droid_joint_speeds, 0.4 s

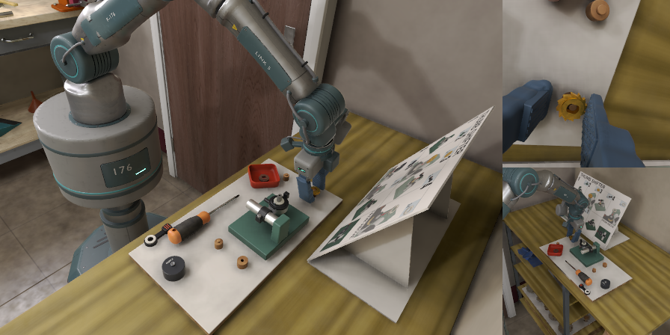R joints -19 48 80 22 50 -1, 636 286 39, -4 29 -96, -12 95 29, 34. Torso joints 130. Base. Camera 978 -271 585, -56 54 -62, 66 75 5

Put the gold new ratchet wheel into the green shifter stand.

[-0.01, -0.01, 0.01, 0.00, -0.02, 0.08, 0.62, 0.000, 0.000, 0.000, 0.000]
